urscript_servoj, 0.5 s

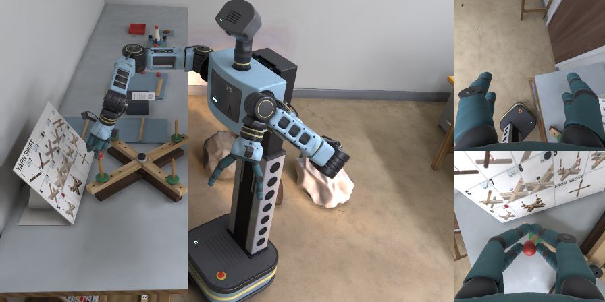R joints 93 28 -94 87 -110 82 19, 593 -120 219, 38 -11 -92, -71 -67 -21, 0, tips 19 -4 131, 19 9 131, -19 18 131, -19 -18 131. L joints 136 91 -94 114 -97 110 -23, 402 471 436, 42 24 -88, 73 -67 16, 112, tips 19 66 131, 19 -66 131, -19 -66 131, -19 66 131. Torso joints 752. Base. Camera 932 1110 1196, -48 -63 -61, -83 56 7
servoj([1.6274, 0.4926, -1.6380, 1.5187, -1.9176, 1.4343, 0.3361]) # right
rq_move(255) # right
set_thumb([0.019, -0.004, 0.131]) # right
set_index([0.019, 0.009, 0.131]) # right
set_middle([-0.019, 0.018, 0.131]) # right
set_ring([-0.019, -0.018, 0.131]) # right
servoj([2.3707, 1.5810, -1.6447, 1.9872, -1.6956, 1.9205, -0.4060]) # left
rq_move(0) # left
set_thumb([0.019, 0.066, 0.131]) # left
set_index([0.019, -0.066, 0.131]) # left
set_middle([-0.019, -0.066, 0.131]) # left
set_ring([-0.019, 0.066, 0.131]) # left
set_torso([0.752])
set_base([0.000, 0.000, 0.0000])

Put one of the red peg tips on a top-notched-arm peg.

servoj([1.6381, 0.4090, -1.6478, 1.4021, -1.8714, 1.5064, 0.2679]) # right
set_thumb([0.019, -0.002, 0.130]) # right
set_index([0.019, 0.006, 0.129]) # right
set_middle([-0.019, 0.013, 0.129]) # right
set_ring([-0.019, -0.013, 0.129]) # right
set_base([0.000, 0.000, 0.0002])
